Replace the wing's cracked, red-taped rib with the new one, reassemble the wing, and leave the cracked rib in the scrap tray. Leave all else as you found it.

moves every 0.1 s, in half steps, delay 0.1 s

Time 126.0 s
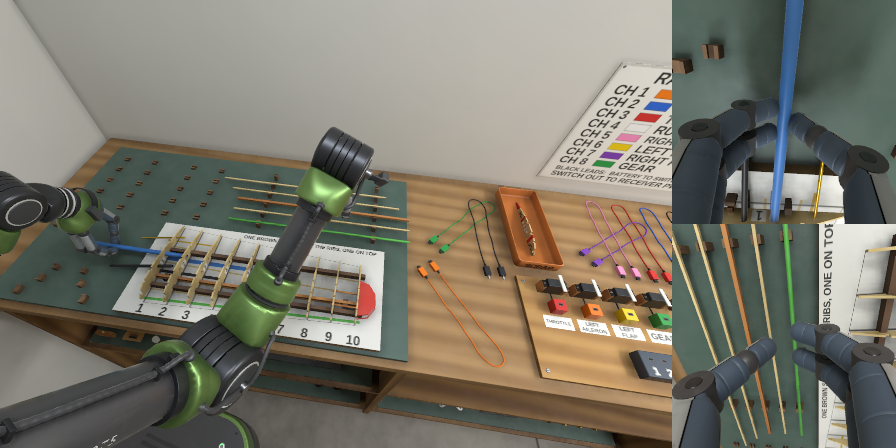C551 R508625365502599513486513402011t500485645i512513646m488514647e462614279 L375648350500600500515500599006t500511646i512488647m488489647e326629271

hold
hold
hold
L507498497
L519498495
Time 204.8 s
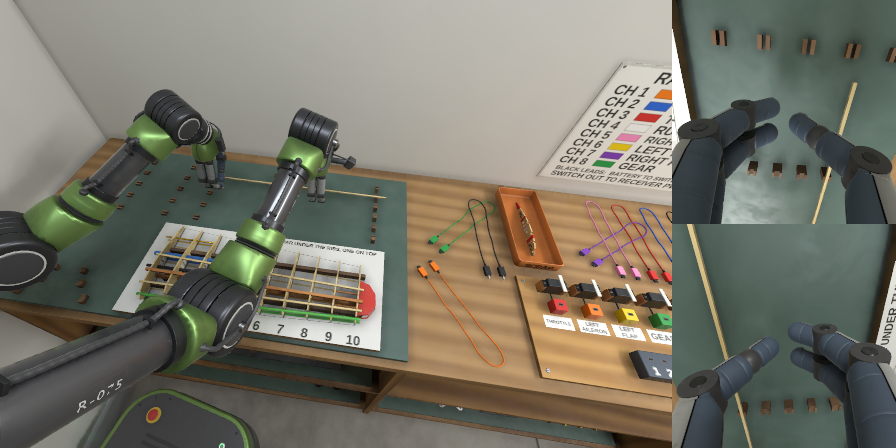C551 R494638392499600498490498400008t500487646i512512646m488512646e459600300 L430638401499600498513502599007t500513645i512488647m488488647e372601323

R505526573 L517526569503500497500
R502538540 L510538538
R500542516 L504542515
R498536501 L500538503
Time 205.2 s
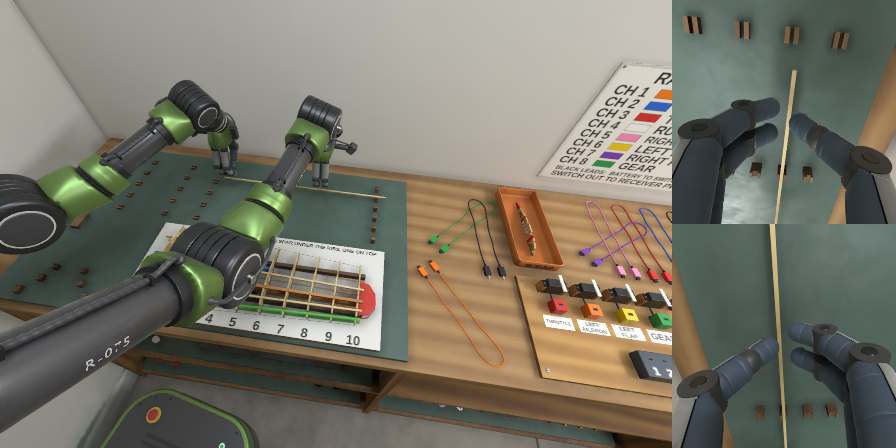C551 R495643404499600499492499400008t500487646i512512646m488512646e461592307 L433643413500600499513501599007t500513645i512488647m488488647e375594329

R499528498502500499500 L499530498
R499518498 L499520498
hold
L497502497
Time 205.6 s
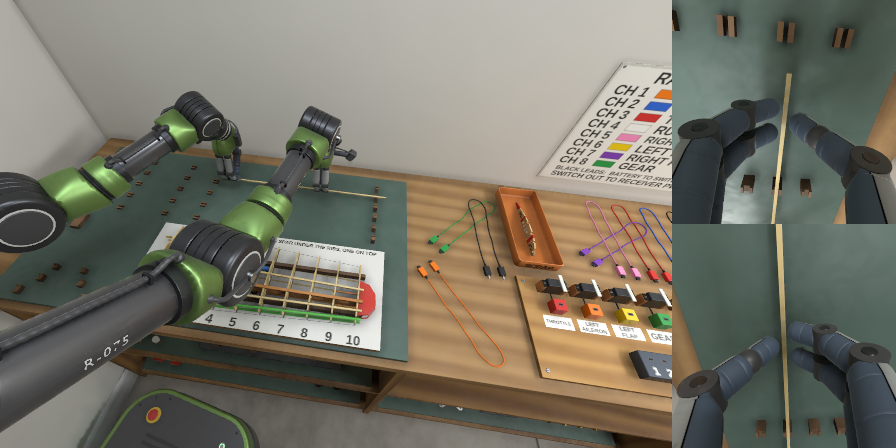C551 R496648405500600500492500400008t500487646i512512646m488512646e461592307 L433648413500600499513501599007t500513645i512488647m488488647e375595329

hold
hold
hold
R497498497
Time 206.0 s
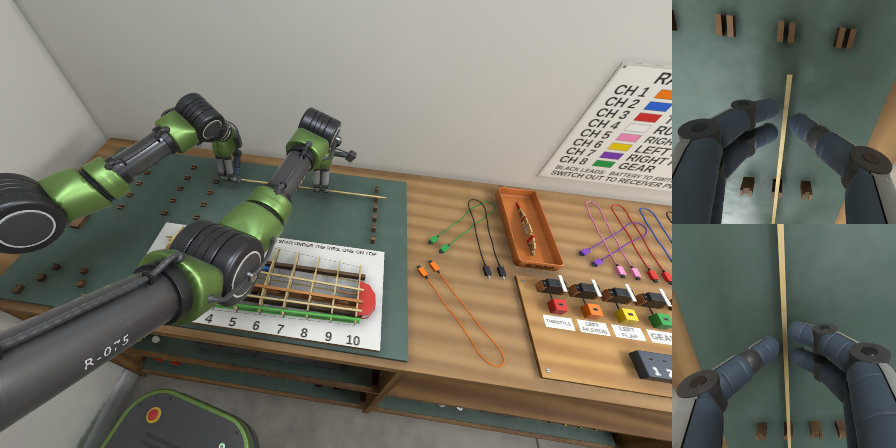C551 R496648405500600500492500400008t500487646i512512646m488512646e461592307 L433648413500600500513500599007t500513645i512488647m488488647e375595329

hold
R496496495
hold
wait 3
R497504500 L497504500
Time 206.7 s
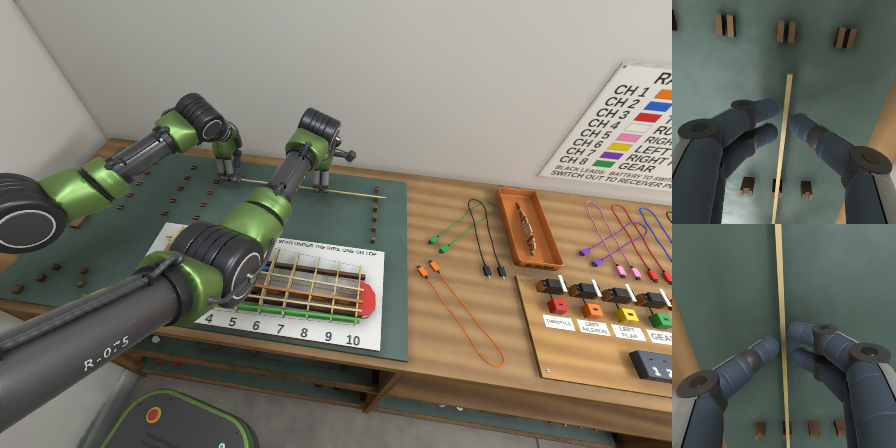C551 R495648404500600500492500400008t500487646i512512646m488512646e461592306 L433648413500600500513500599007t500513645i512488647m488488647e375595329

R497510500 L497510500503500500500
R496514498 L497514500
R496512498 L499514498
R497510497 L499510498
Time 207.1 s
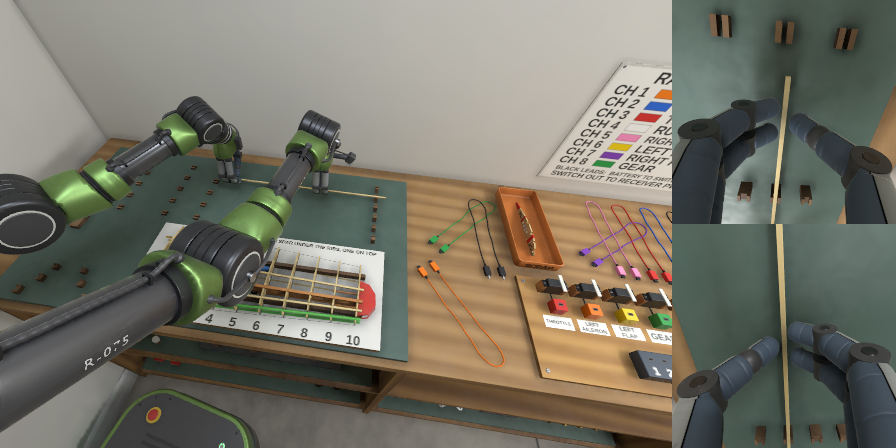C551 R495650405500600500492500400008t500487646i512512646m488512646e461592307 L433650413500600501513499599007t500513645i512488647m488488647e375595328

R499506498 L499508498
R497504497
hold
hold
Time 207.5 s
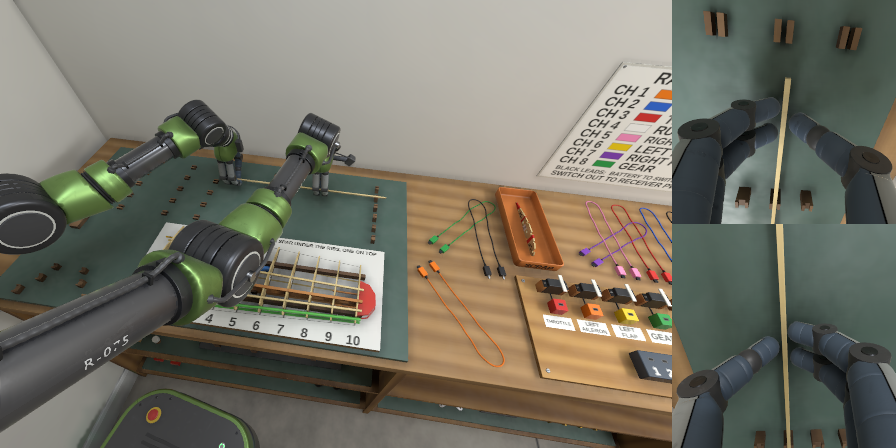C551 R495651405500600500492500400008t500487646i512512646m488512646e461592307 L433651413500600501513499599007t500513645i512488647m488488647e375595328

hold
Rt500505500i500496500m500496500 Lt500496500i500505500m500504500
Rt500506500 Lt500495500m500505500
Ri500496500m500496500 Li500506500m500505500
Rt500501499i500501500m500495500 Lt500499500i500501500m500503500
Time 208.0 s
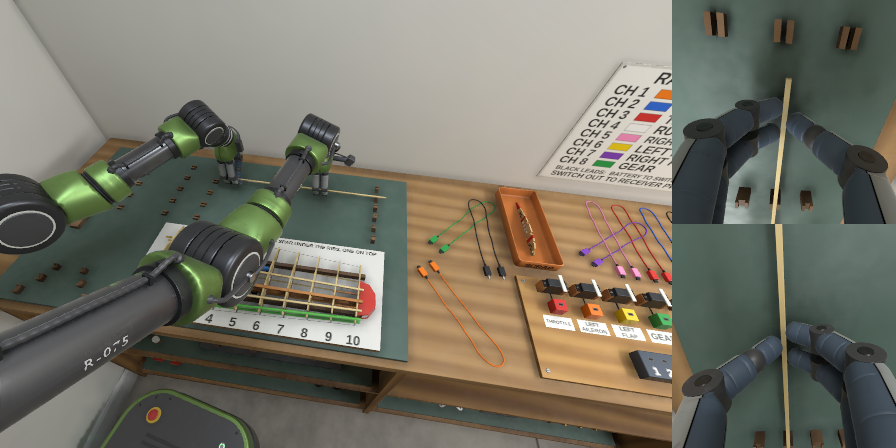C551 R495651405500600500492500400002t500491646i512510647m488509646e461592307 L433651413500600501513499599001t500510646i512491647m488491647e375595328

Rt500500499i500500499m500495500 Lt500497498i500503498m500503498
Rt500505498i500497499m500499499 Lt500496498i500504498m500503498
R499498498499500498500t500508497i500495498m500498498 L497498497497500500500t500494498i500505498m500504498
R500498500494500499500i500496499 L499498498493500501500
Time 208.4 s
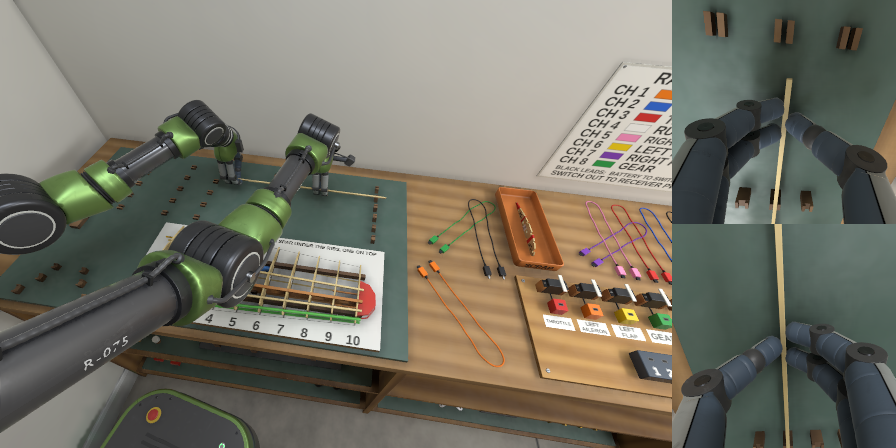C551 R495651405500600500492500400001t500491646i512509646m488508647e461592307 L433652413500600500513500599001t500509645i512492647m488492647e375595328

R500496500490500500500t500506498 L499496498488500502500
R499492498490500500500i500496499m500497499 L497494500
R499490498 L497492500
hold
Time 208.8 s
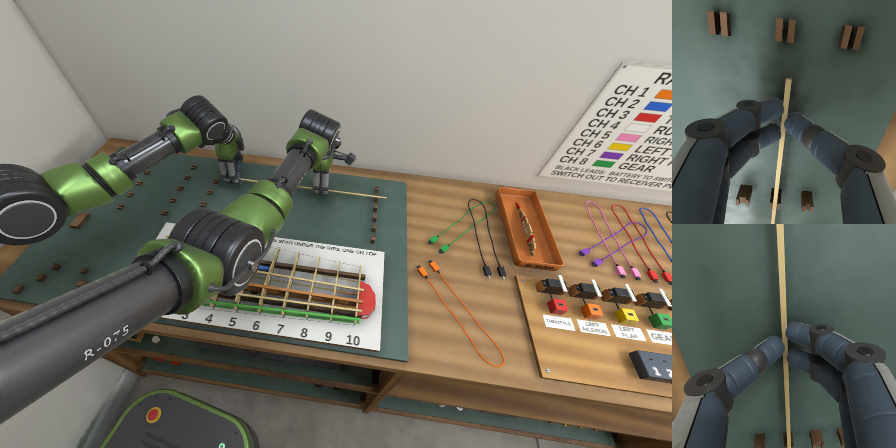C551 R495651405500600495492495400000t500492646i512510647m488509647e462588310 L433651413499600495513505599000t500509646i512492647m488492647e376592331

L497494497
hold
hold
hold
R497490497 L497492500
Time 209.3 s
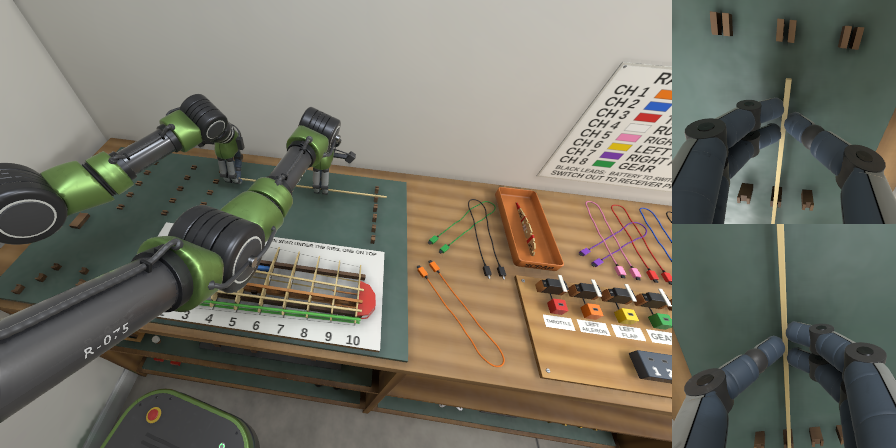C551 R495650405500600494492494400000t500492646i512510647m488509647e462588310 L433651413499600495513505599000t500509646i512492647m488492647e376592331

R497482497 L496482498
R497472497 L497472497
R499464496 L496464495
R497450493t500504499i500494498 L497448493
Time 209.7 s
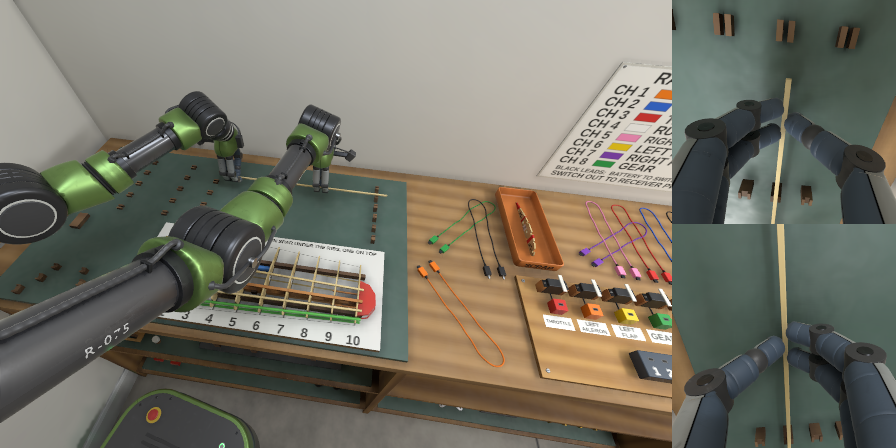C551 R495648405500600495492495400000t500492646i512510647m488509647e461588310 L433648413499600495513505599000t500509646i512492647m488492647e376592331

R493440482 L493440485
R485450450 L483450454
R473468413 L473470419498502501500
R465486384498502501500 L465486390
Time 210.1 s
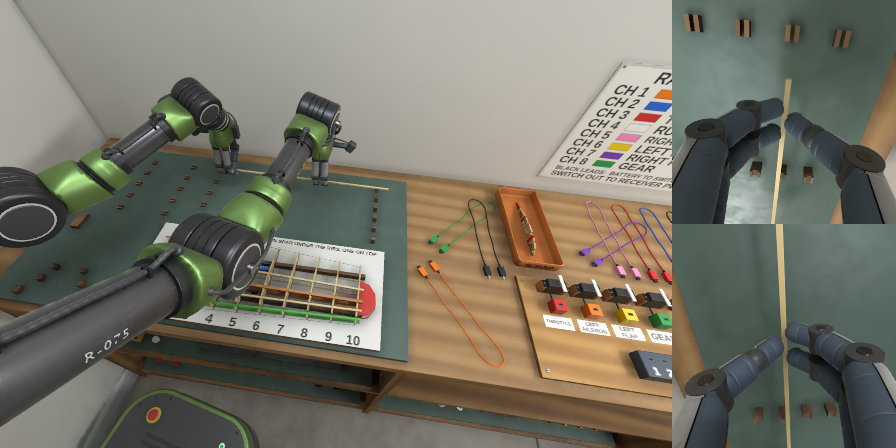C551 R494639401500600495492495400000t500491646i512509647m488508646e460596304 L432640409499600495513505599000t500509646i512492647m488492647e374597327

R459492371 L461492379498504501500
R460496368500504503500 L460496375
R460500368 L459500376498504501500
R460502368498504501500 L460500378
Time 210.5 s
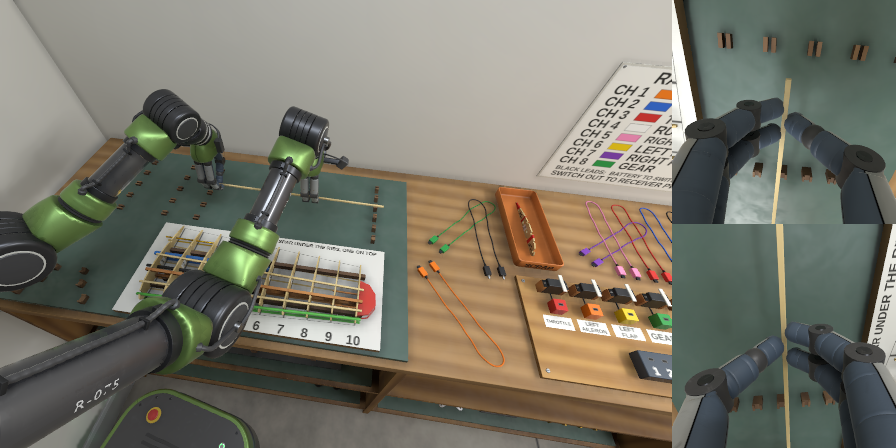C551 R488638380499600495490495401000t500491646i512509647m488508646e454612288 L426638389499600495515505599000t500509646i512492647m488492647e367611313

R460500368 L460500378498504501500
R461500369498504501500 L460500378
R462500374 L461500379500504503500
R465500384 L466500391
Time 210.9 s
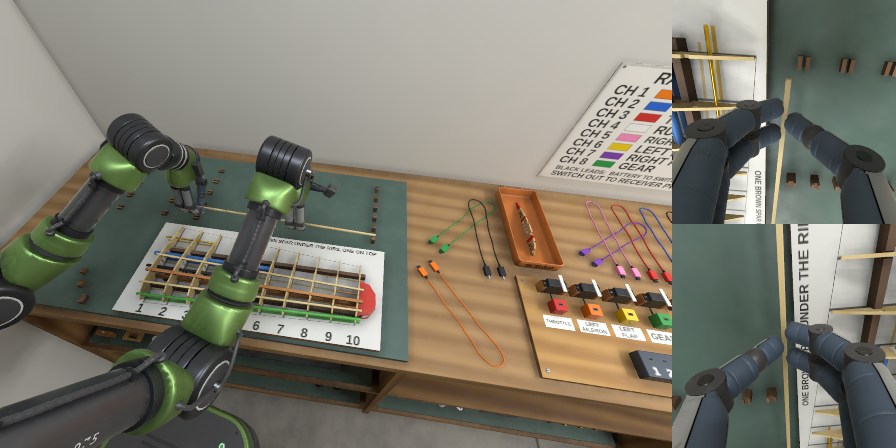C551 R481638359499600496488496401000t500491646i512509647m488508646e448622271 L419639369499600495517505599000t500509646i512492647m488492647e359620300

R469502402498502501500 L470502409
R478510428 L479510432
R484520451 L485518456
R491526474 L491522476
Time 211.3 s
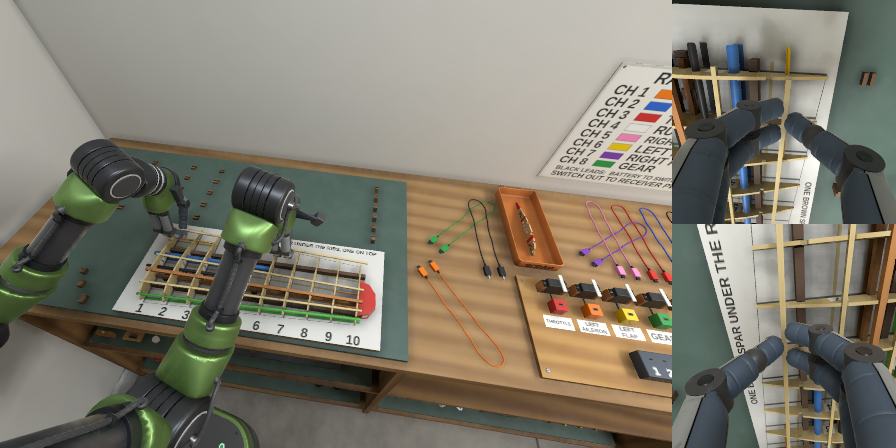C551 R477639343498600496487495401000t500491646i512509647m488508646e443626260 L415639355498600496517505598000t500509646i512492647m488492647e353624292

R494526487 L496522488
R498518494 L498516494
hold
hold
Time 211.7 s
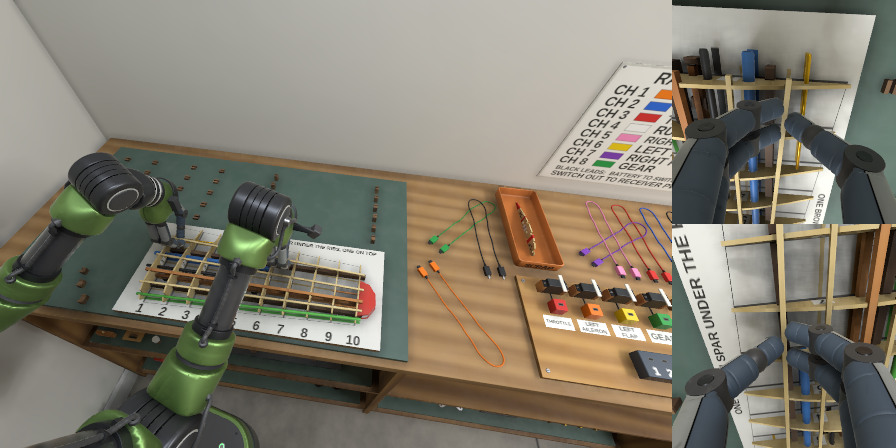C551 R476643341498600495487495401000t500491646i512509647m488508646e442627257 L414643353497600495517505598000t500509646i512492647m488492647e351625291

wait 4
R500498500
hold
hold
hold
R499502498 L499502498500502500500
R499506498 L499506498
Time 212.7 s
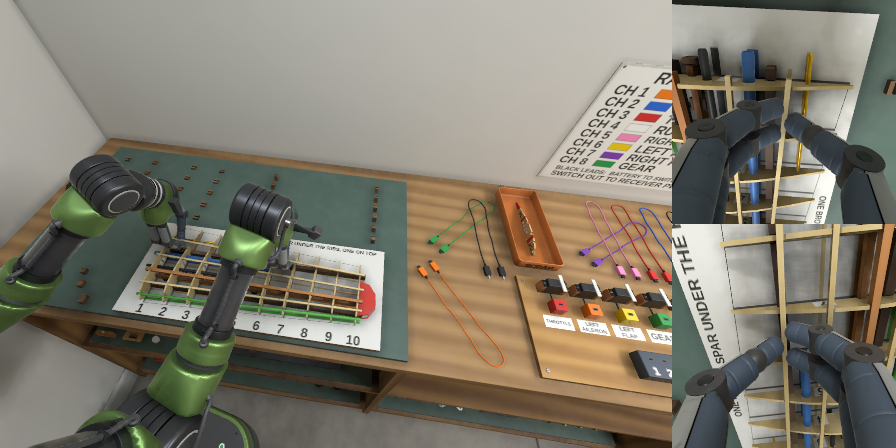C551 R476643341498600495487495401000t500491646i512509647m488508646e442627257 L414643353497600495517505598000t500509646i512492647m488492647e351625291

R500510497 L499510498
R500510497 L497510500
R500508497 L497508500
R499506498 L497506500
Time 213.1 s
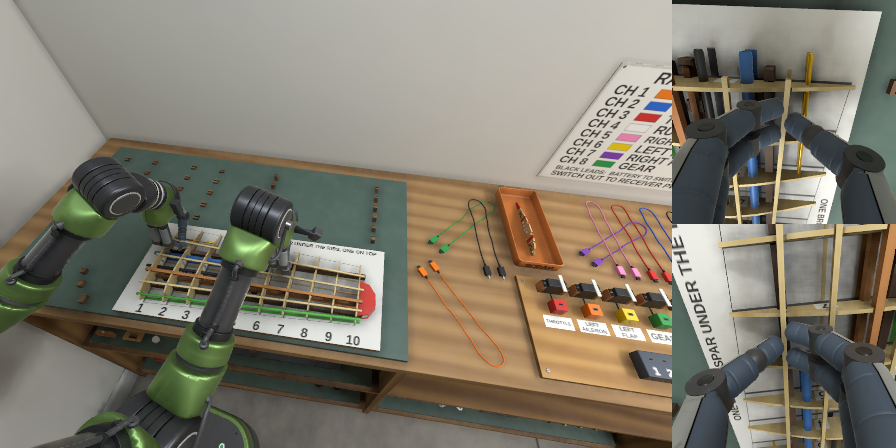C551 R476645341498600495487495401000t500491646i512509647m488508646e442627257 L414645353497600495518505598000t500509646i512492647m488492647e351625290

R499506498 L499506498
hold
hold
L497500500
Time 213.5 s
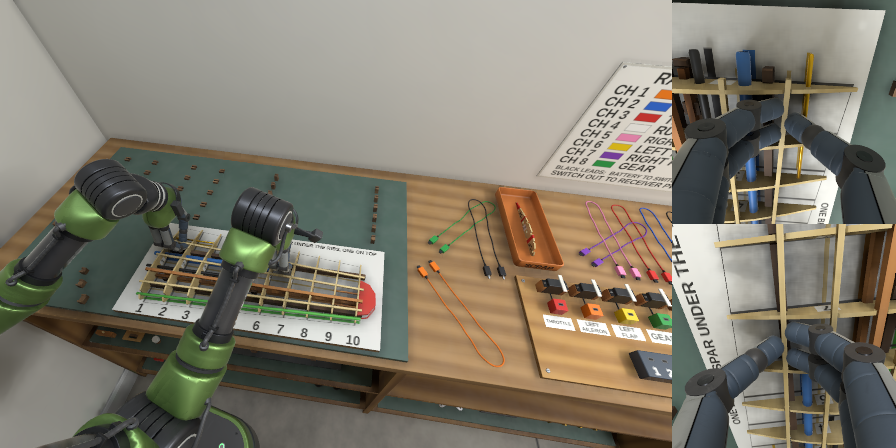C551 R476646341498600495487495401000t500491646i512509647m488508646e442627256 L414646353497600495518505598000t500509646i512492647m488492647e351625290

hold
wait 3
Rt500503499i500497499m500499500 Lt500497499i500502499m500502499
Rt500501500i500499500m500499500 Lt500499500i500501500m500501500
Rt500498500i500502500m500502500 Lt500502500i500498500m500498500
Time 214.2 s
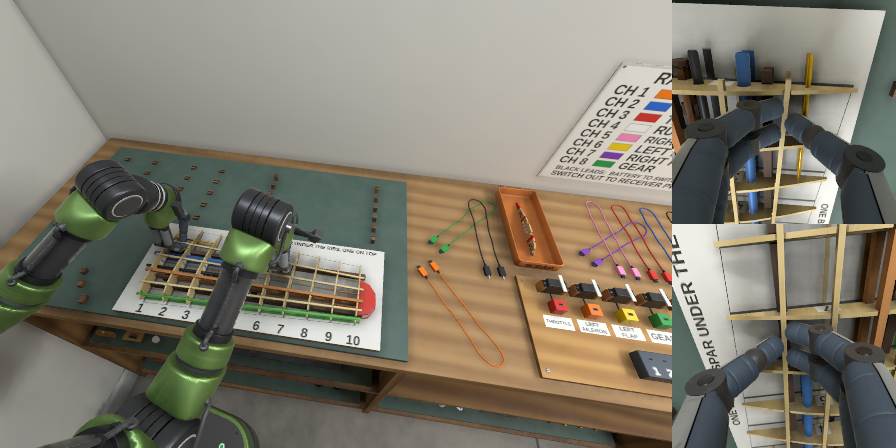C551 R476646341498600495487495401001t500491647i512510647m488509647e441627256 L414646353497600495518505598001t500509646i512491647m488491647e350625290

Rt500497500i500503500m500503500 Lt500503500i500497500m500497500
Rt500496500i500503500m500504500 Lt500503500m500497500
Rm500502500 Li500498500
Rt500498500i500500499 Lt500501500
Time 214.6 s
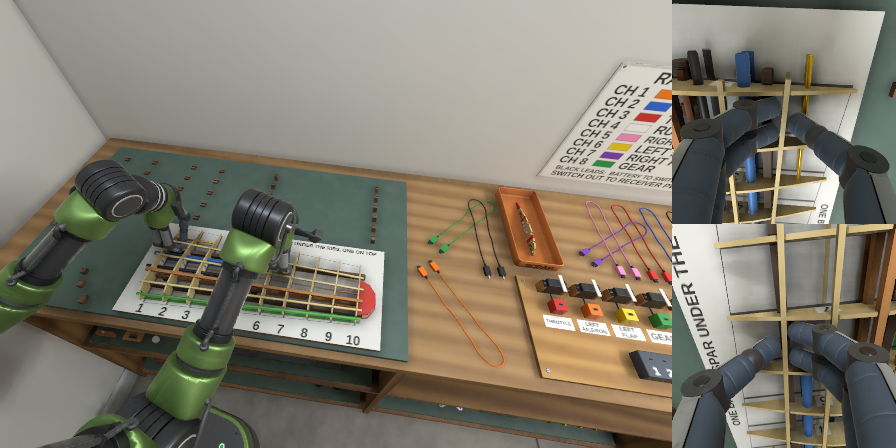C551 R476646341498600495487495401008t500487647i512513647m488512647e442627256 L414646353497600495518505598006t500513646i512489647m488489647e350625290

Rt500499499 Lm500498500
R499496498t500500499i500499500 L500496497
R497490497 L499492498m500498500
R499482498 L499484498m500499500
R499476498 L497476497m500501500
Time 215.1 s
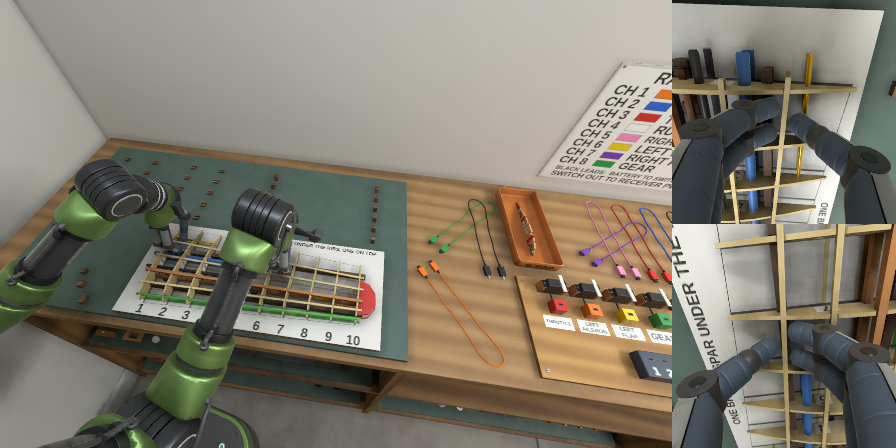C551 R476645341498600495487495401008t500487646i512512647m488512647e442627257 L414645353497600495518505598008t500513646i512488647m488487647e351625290

R499466498 L497466497
R499456498 L499458498
R499450498 L499452498
R497452500 L499454498
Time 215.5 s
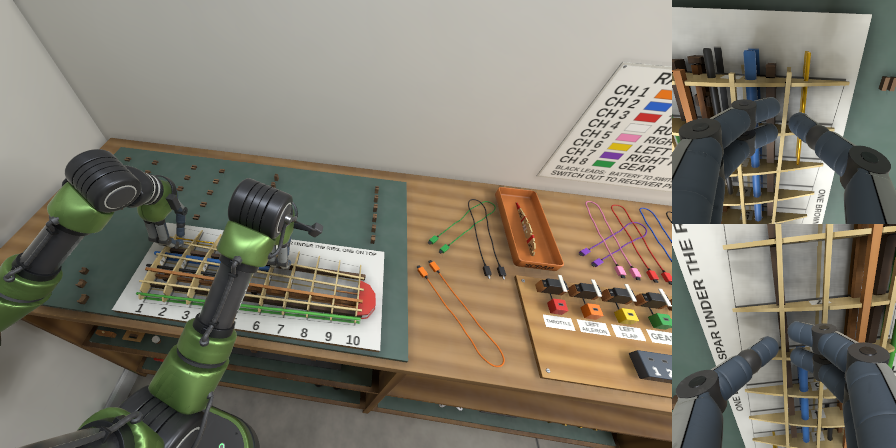C551 R476639341498600495487495401008t500487646i512512647m488512647e443626259 L414639353497600495518505598007t500513646i512488647m488488647e353624292

R497458500 L499460498
R497464500 L499468498i500500499
R499474498 L497476497
hold
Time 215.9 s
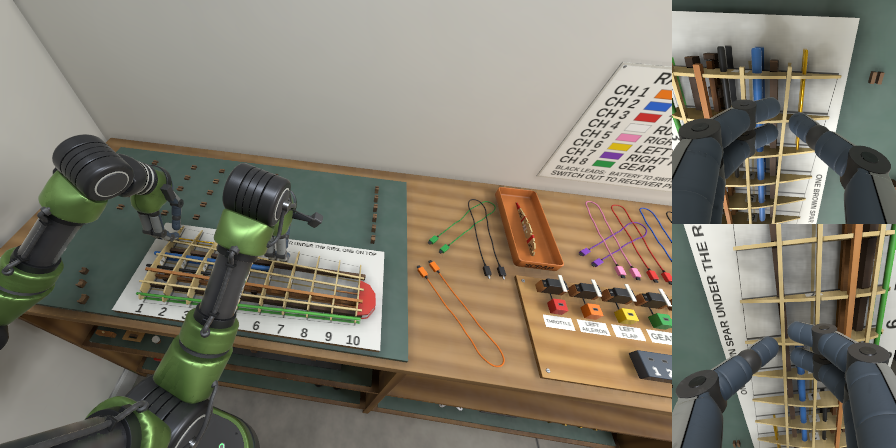C551 R476633341498600495487495401008t500487646i512512647m488512647e444625262 L414633353497600495518505598007t500513646i512488646m488489647e355623294

L499492498
hold
hold
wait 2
R496490483504502499500t500497500i500504500m500504500 L496490483504500499500t500504499i500496500m500496500
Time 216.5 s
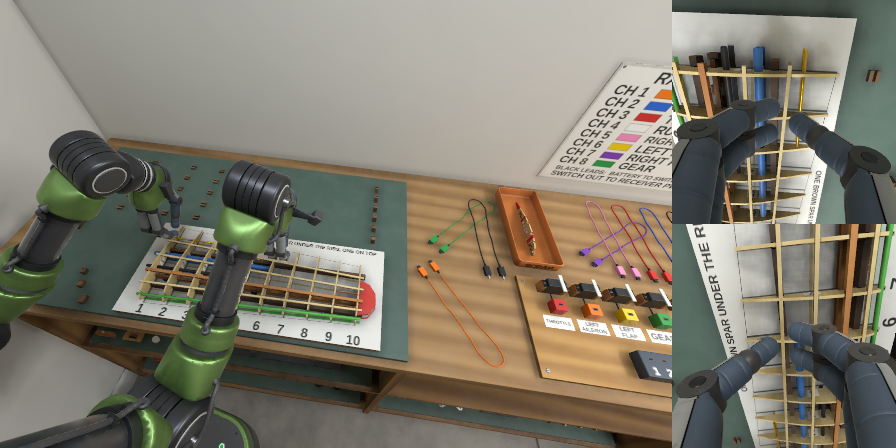C551 R476632341498600495487495401008t500487646i512512647m488512647e445625263 L414632353497600495518505598007t500513646i512488646m488489647e356623294

R494480464509502498500t500488500i500512500m500512500 L494480464509500498500t500512499i500488500m500488500
R491466438514500499500t500480500i500519500m500520500 L491466438516500497500t500520500i500480500m500480500
R489456419519500498500t500476500i500525500m500525500 L487456420520500496500t500525500i500477500m500478500
R488452412522500498500t500474500i500525500m500525500 L486454413523500497500t500526500i500474500m500474500
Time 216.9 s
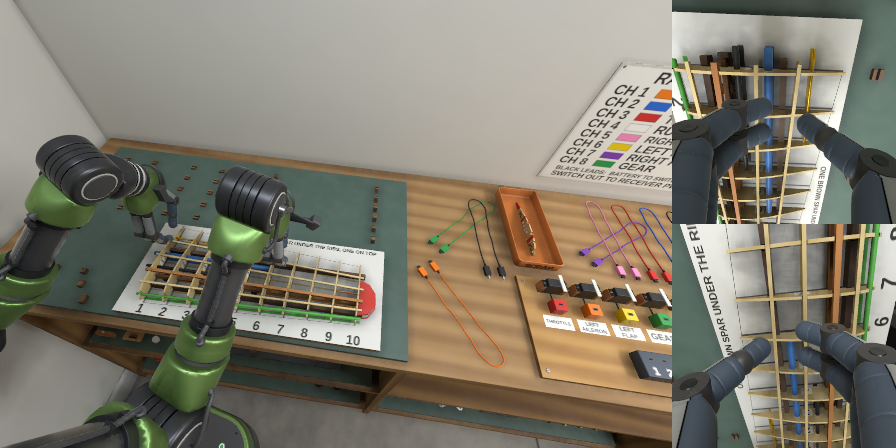C551 R476629335499600501487500401034t500473646i512524647m488525647e442627256 L414629347498600501518499598033t500526646i512476646m488476647e353625289

R486452413522500498500i500520499m500519499 L488454415522500498500i500481500m500480500
R489460426519500498500 L489460426517500499500
R492468442514500499500 L492468442514500499500
R494480464509500498500i500502500m500502500 L494480464
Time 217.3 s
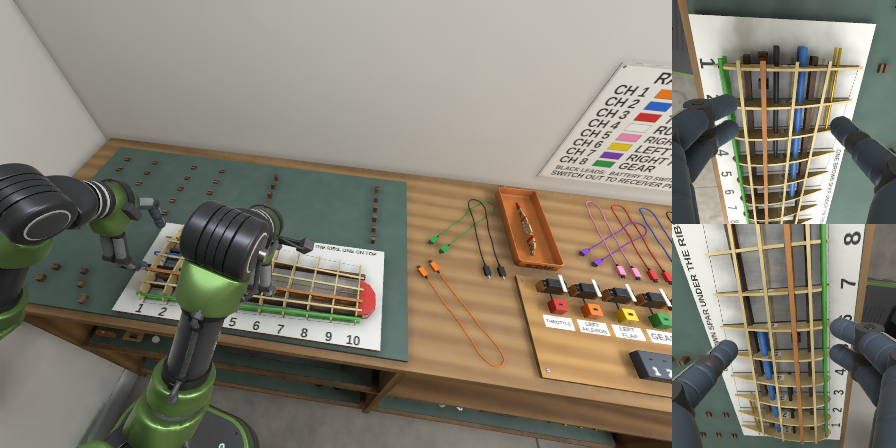C551 R474621322500599513487513402077t500452646i512546647m488546646e438629245 L412621333500599513518487597076t500548645i512454647m488454647e350626282

hold
Li500499500
hold
hold
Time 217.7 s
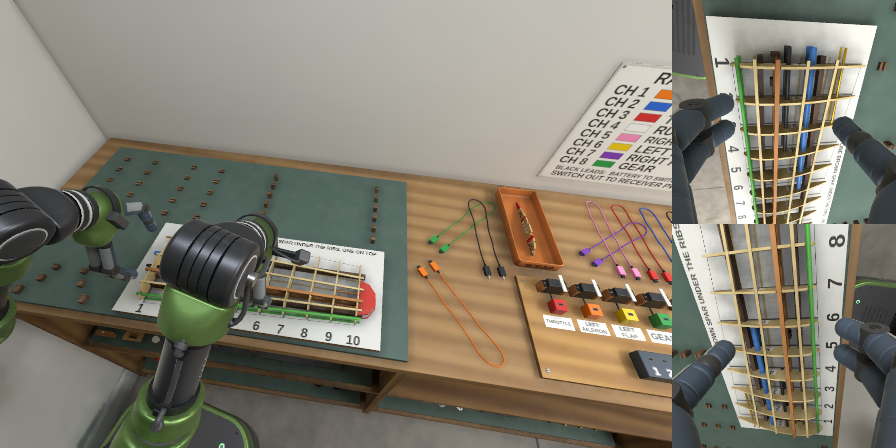C551 R473620319501599516487516402079t500452646i512548647m488548646e437629243 L411620330500599516518484597078t500548645i512453646m488453647e350627281

hold
hold
L499500498
hold
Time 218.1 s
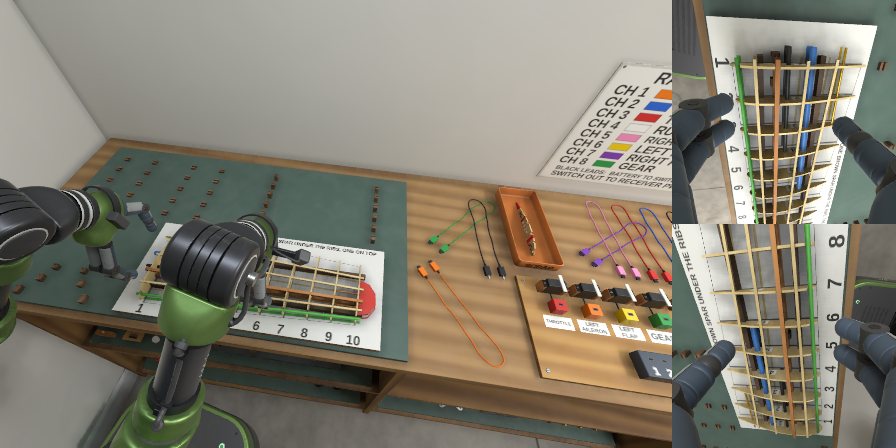C551 R473620319501599516487515402079t500451646i512548647m488548646e437629243 L412620330500599516518485597078t500548645i512453647m488453647e350626281

L499500498
hold
hold
hold
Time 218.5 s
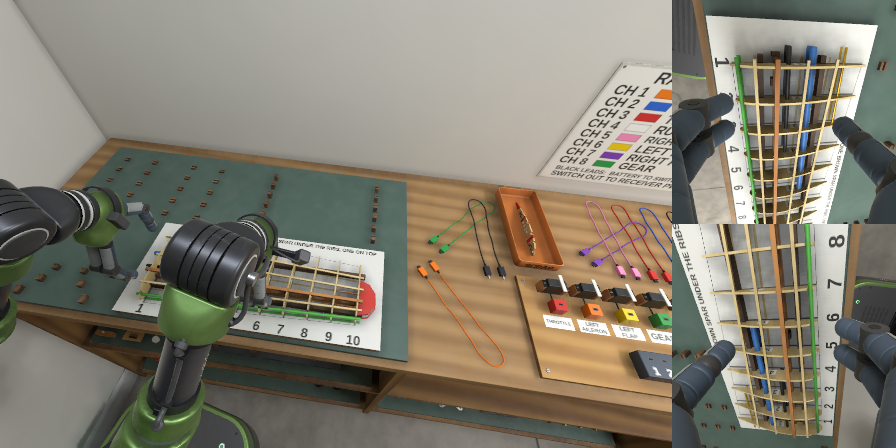C551 R473620319501599515487515402079t500451646i512548647m488548646e437629243 L412620330500599516518485597078t500548645i512453647m488453647e350626281

done
